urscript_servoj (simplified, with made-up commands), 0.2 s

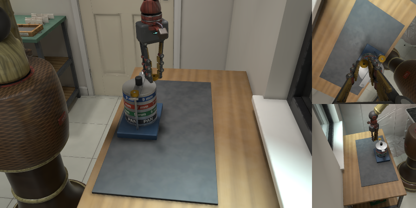R joints -2 11 26 98 -1 44 -121, 568 16 256, 1 -1 -100, -84 -54 0, 27. Torso joints 295. Base. Camera 696 -813 709, -12 81 -57, 99 13 -3
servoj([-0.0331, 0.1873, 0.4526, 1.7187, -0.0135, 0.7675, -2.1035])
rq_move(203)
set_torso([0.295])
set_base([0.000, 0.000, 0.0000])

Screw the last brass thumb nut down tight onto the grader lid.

servoj([-0.1250, 0.1338, 0.4595, 1.7692, 0.0032, 0.7701, -2.4160])
rq_move(255)
